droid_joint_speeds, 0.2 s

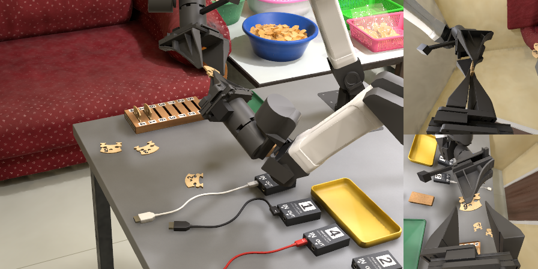R joints -15 24 77 78 40 49, 440 -248 198, 21 73 -65, 83 21 51, 60. L joints 45 56 84 -76 65 74, 435 -225 187, 28 -87 40, 55 -19 -81, 3. Camera 890 871 797, -31 -79 -53, -94 35 2

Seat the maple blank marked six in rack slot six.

[0.00, -0.05, 0.06, -0.08, 0.09, 0.06, 0.20, 0.00, 0.00, 0.00, 0.00, 0.00, 0.00, 1.00]
